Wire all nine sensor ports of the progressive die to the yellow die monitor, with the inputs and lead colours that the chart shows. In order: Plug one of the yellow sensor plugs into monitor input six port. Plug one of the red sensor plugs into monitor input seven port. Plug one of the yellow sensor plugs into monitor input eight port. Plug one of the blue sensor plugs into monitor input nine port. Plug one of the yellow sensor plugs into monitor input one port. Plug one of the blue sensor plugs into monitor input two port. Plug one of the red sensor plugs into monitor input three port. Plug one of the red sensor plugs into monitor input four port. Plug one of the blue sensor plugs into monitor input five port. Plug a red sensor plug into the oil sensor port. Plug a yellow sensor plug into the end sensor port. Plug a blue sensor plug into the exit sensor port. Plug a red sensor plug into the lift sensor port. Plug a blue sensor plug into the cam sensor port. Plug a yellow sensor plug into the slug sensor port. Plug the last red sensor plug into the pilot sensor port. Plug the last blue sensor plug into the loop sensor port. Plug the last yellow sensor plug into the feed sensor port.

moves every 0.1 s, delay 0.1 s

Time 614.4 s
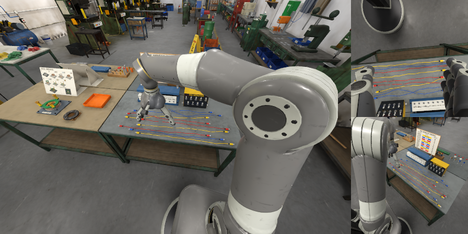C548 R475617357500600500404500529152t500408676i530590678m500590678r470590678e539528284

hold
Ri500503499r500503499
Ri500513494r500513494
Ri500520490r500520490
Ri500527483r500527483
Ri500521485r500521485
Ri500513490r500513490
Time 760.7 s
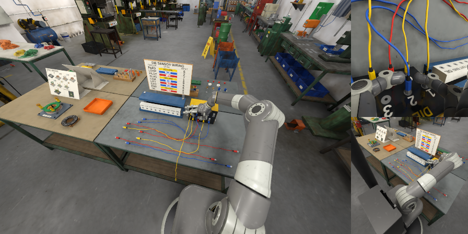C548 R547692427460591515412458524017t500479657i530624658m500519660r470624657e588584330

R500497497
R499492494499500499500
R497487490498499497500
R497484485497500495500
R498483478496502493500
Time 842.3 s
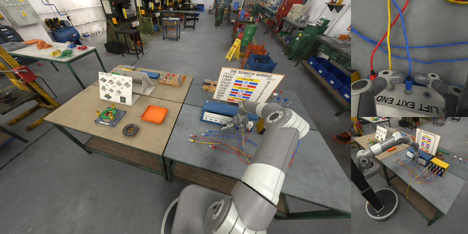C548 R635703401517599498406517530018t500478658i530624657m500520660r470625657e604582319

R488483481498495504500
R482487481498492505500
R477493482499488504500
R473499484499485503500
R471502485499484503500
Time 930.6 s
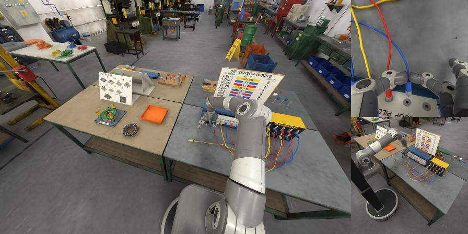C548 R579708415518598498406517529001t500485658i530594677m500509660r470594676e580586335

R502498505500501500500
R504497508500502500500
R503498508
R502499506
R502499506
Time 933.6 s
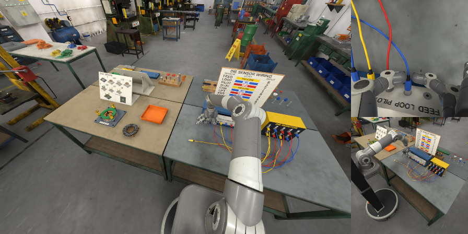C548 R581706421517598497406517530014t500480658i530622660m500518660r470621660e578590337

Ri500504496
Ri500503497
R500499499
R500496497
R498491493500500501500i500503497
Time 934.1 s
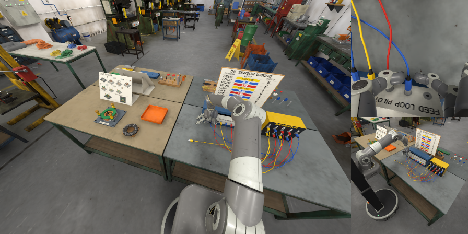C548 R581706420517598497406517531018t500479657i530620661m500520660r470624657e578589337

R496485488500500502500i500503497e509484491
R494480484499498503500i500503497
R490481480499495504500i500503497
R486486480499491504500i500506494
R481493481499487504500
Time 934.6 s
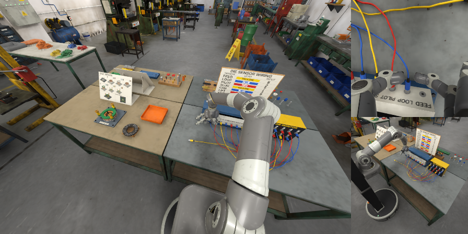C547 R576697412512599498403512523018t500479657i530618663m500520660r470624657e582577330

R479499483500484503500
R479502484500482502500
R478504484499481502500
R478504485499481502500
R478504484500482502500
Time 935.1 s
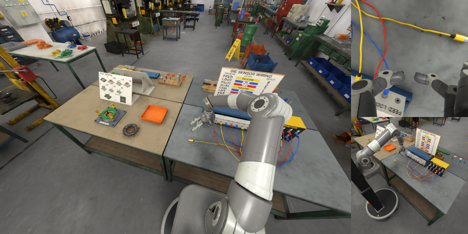C548 R564698403508600501401508489018t500479658i530619662m500520660r470624657e584571326

R478504484500482502500
R478504484499482502500e505499497
R478504485499481502500e505500498
R478504485499481502500
R478504484499481502500
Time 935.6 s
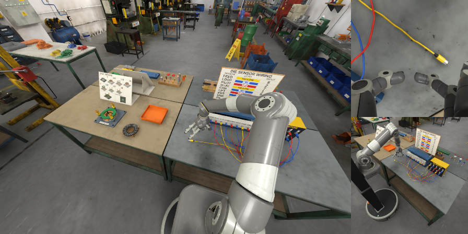C548 R551700394504600503411505454018t500479658i530619662m500520660r470624657e584570324

R478504484499482502500
R478504485498482502500
R479504486498483502500
R482504487499485502500
R486503490499488501500
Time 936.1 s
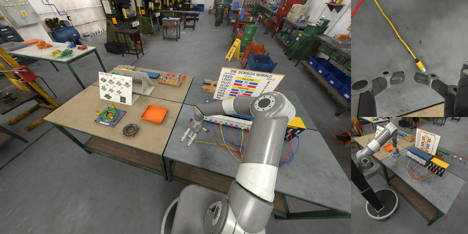C548 R540703386501600501431501428018t500479658i530619662m500520660r470624657e584569325

R490502493499492501500
R494501497500495501500
R499500499500498500500
hold
hold
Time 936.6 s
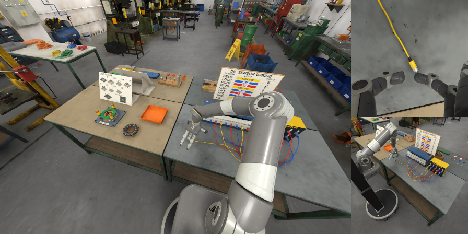C548 R537703384500600500438500422018t500479658i530619662m500520660r470624657e583570325

R502506498t500498500m500502500
R504513496500501500500
R506522494
R507528493499501500500
R505527495
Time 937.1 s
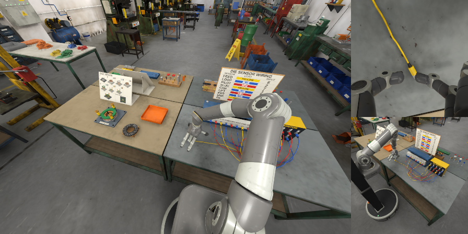C548 R539712382500600500437500423021t500477658i530619662m500521660r470624657e584574328

R503522497e503514506
R501515499
R500510500
hold
Ri500506495
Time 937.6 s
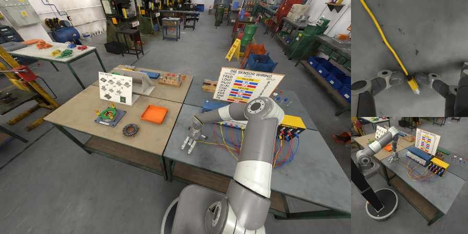C547 R540719382500600499437499423021t500477657i530619662m500521660r470624657e584579330

Ri500506494
Rt500499501i500506494
Rt500504501i500503497m500496501
hold
Rt500504501i500503497m500496501
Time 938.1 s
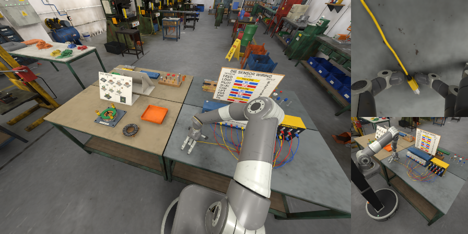C547 R540719382500600500437500423016t500479657i530621660m500519660r470624657e584579330

Rt500504500m500495500
Rm500495500
Rt500503500m500495500
R501502499t500500499m500497499
Rt500503498i500501499m500494496r500494505
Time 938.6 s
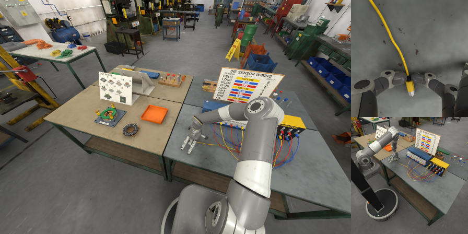C547 R540719382500600500437500423007t500483657i530621660m500513659r470624657e584579330

Rt500506497i500497503m500490494r500493506
Rt500506497i500493506m500490494r500492506
Rt500507497i500491507m500490495r500492506
R501498501501500500500t500507497i500490507r500492506
R502495501t500507497i500491507r500492506
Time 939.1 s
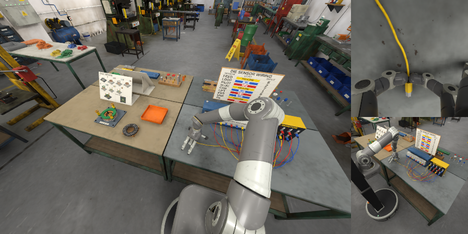C548 R540719381499600499436498423001t500485656i530617664m500509657r470617663e585579330

R502488502501501499500t500507497i500492506m500489495r500492505
R502481503501503499500t500507497i500492505r500492505
R505477506502507499500t500505498i500496503m500493497r500492505
R508477509502510499500t500503499i500498501m500496499r500492505
R510481513501513499500t500504498i500497502m500495498r500492505
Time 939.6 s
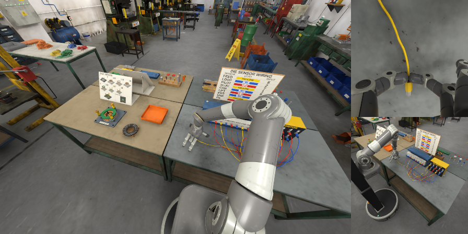C547 R542709384500600501429501429001t500485657i530608671m500509659r470604672e585572326

R512487515502516498500t500505498i500498501m500493497r500492504
R514492517502518498500t500506497i500498501m500491496
R514495517502519498500t500507497m500490495r500496502
R514496518502519498500t500508496i500498501m500489494r500497501e497502503
R514496517502518497500t500509495i500497501m500487493e497503504
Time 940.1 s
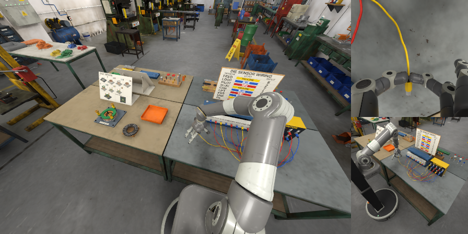C548 R550705393505600504410506457000t500486658i530604672m500509659r470596676e583571326

R515496517501518497500i500497501e495503504
R515497517501518497500i500497502
R514497517501518497500t500507497i500496502m500490495r500502499
R514496517501519497500t500505498i500499500m500494497r500505498
R514496518501518497500t500503498i500505497m500496498r500510495
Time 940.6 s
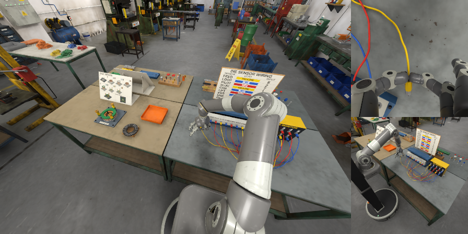C548 R558703402511599503401511492000t500486658i530598675m500509660r470596675e580573329

R514496518501518497500t500504498i500510494r500512494
R513496518501518497500i500510494r500511494
R513498517501517497500i500508495r500508495
R512503517500514497500r500505496
R511508517500510498500i500504498r500504497
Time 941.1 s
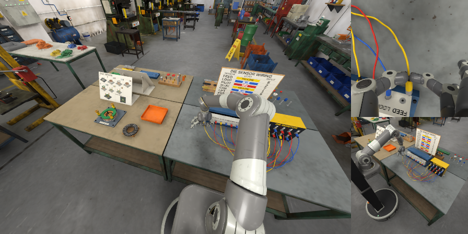C547 R565702412517599499404516524001t500486658i530611668m500510660r470611668e575579334

R508513515500506499500
R506514512500503499500i500501499
R503511509i500502498
R501508506i500501499r500498502
R501504502501500500500i500496502r500496503
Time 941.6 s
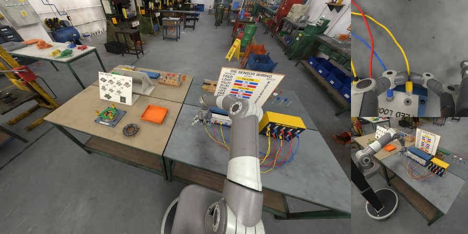C548 R568708418518598497406518530001t500486658i530614665m500510660r470613666e573588338

Ri500494504r500494504
Ri500494504
Ri500496503r500497502
R500500502
R503498506500501500500
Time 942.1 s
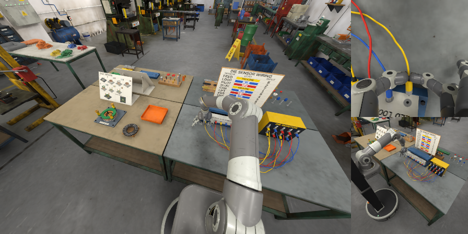C548 R568708419518598498406517530001t500486658i530607670m500510660r470607670e573588338

R505496510
R504497509
R502499506
R502500505
R502500506
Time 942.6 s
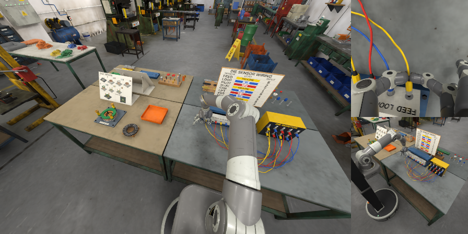C548 R570707423517598497406517531000t500486658i530607671m500510660r470607670e572591339

R501499506501500500500i500499500m500495497r500498501
R500498506i500498501m500494497r500497501
R500497508t500504498i500498501m500493496
R501497509i500498501m500492496
R503497509t500505497m500491495
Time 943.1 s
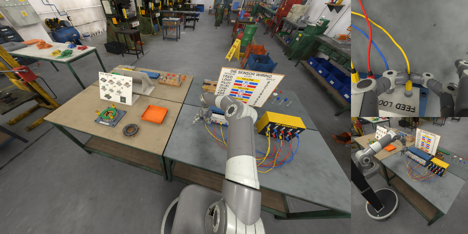C547 R570707425517598497406517531000t500486658i530604672m500510660r470603672e571593341

R504497509t500506497
R503499507t500506496m500490494
R502499506t500507496i500499500m500489493r500499501
R502499504i500498501m500488493r500498501
R501498502
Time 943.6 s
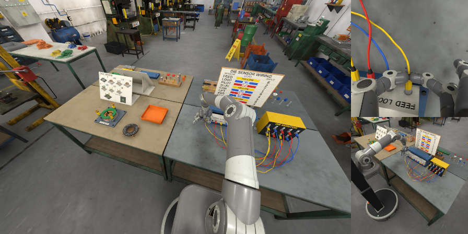C547 R570707425517598498407517531000t500486658i530602672m500510660r470603672e571593341

R501499500t500508495i500497502m500487492r500497502
R499499499t500509495i500496502m500486492r500496502
Ri500496502m500485491r500495502
Rt500507496i500495502m500489494r500495502
R499500499t500505498i500496502m500493496r500496502
hold
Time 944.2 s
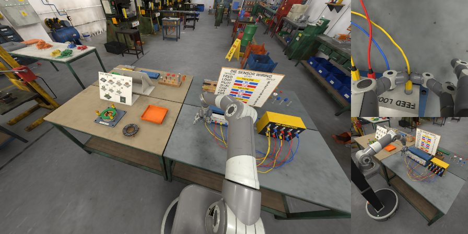C548 R570706425517598498406517531000t500486658i530596675m500510661r470596675e571592340

Rr500499501
Rt500506497m500491495
Rt500504497i500503499m500493495r500503499
Rt500497499i500514492m500501498r500514492
Rt500490500i500520488m500511499r500521488
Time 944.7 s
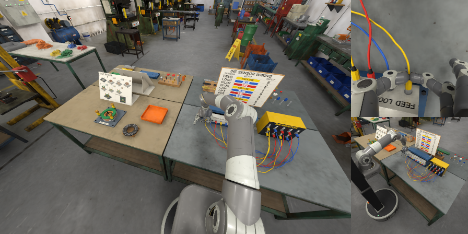C548 R570706425517598498406517531001t500486658i530599674m500510660r470599674e571592340

Rt500488501i500521487m500514500r500521487
Rt500490500i500518487r500517487
hold
R502500500t500498499m500502500
Ri500503497e504502500
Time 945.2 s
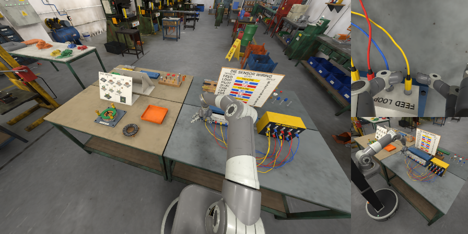C548 R570706425517598498406517531026t500475657i530622659m500524660r470623658e571592340

hold
Ri500503497
R499498499i500504496
R499496497i500504496
R498491494
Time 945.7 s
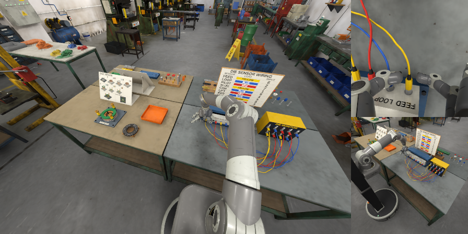C548 R570706424517598498406517531026t500474657i530622659m500524660r470624657e572591339

R497486489499500502500
R500479484500500503500i500503497
R506475480501500503500
R515473477501500503500i500503497
R524474475503500503500
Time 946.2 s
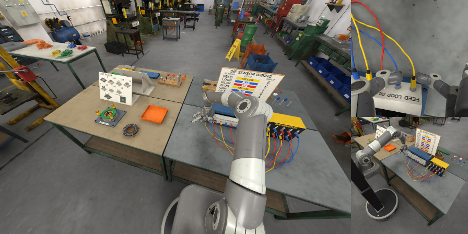C548 R572695415514599500406513531026t500474657i530621660m500524660r470624657e579577331

R531476475504500502500
R538477474505500501500e526470466
R540478475506499500500i500503497e525472463
R541479475506499500500e522473462
R540478475506500500500e518474462
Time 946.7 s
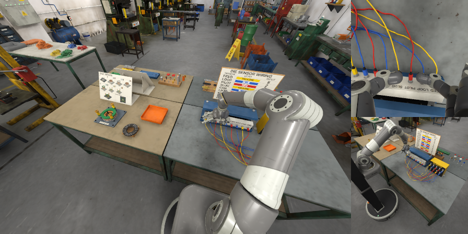C548 R592682401512599511405508530026t500474657i530620661m500524660r470624657e592559312

R541478475506500500500i500503497
R541479475506499500500
R541479475506499500500i500503497
R540479475506500500500i500503497
R541479474506500500500i500503497
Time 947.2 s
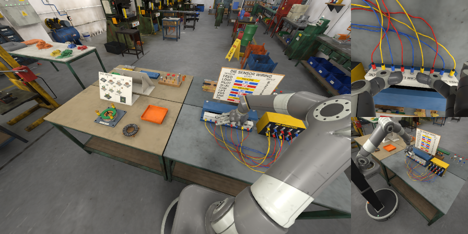C548 R614670388513596523405505531026t500474657i530618663m500524660r470624657e599548290

R541478475507500500500i500507494
R541478475507500500500
R541479475506500500500i500508493e512494460
R541480475506500500500i500503497e512497460
R538481477506500500500e510499464
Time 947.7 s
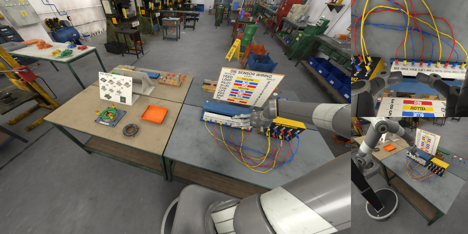C548 R637658374513593535405502531026t500474657i530625657m500524660r470624657e604543268

R532483480506500500500
R524487486504500500500
R517492491503500500500
R510496495
R504498497
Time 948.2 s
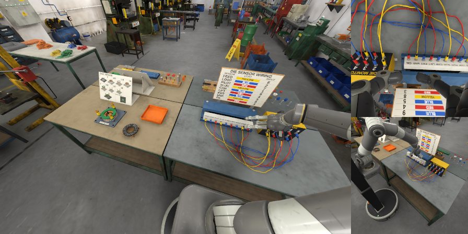C548 R649652366513590542405499530026t500474657i530625657m500524660r470624657e607543256

hold
hold
hold
hold
hold
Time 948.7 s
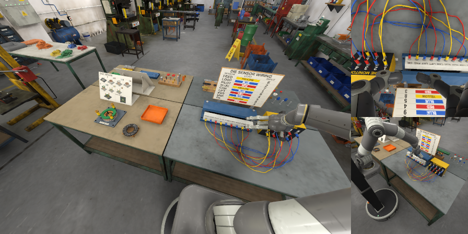C548 R649652366513590542405499531026t500474657i530625657m500524660r470624657e607543256

hold
hold
hold
hold
hold
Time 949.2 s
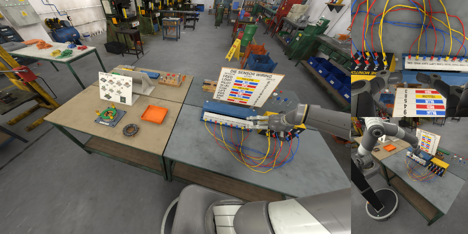C548 R649652366513590542405500531026t500474657i530625657m500524660r470624657e607543256

done
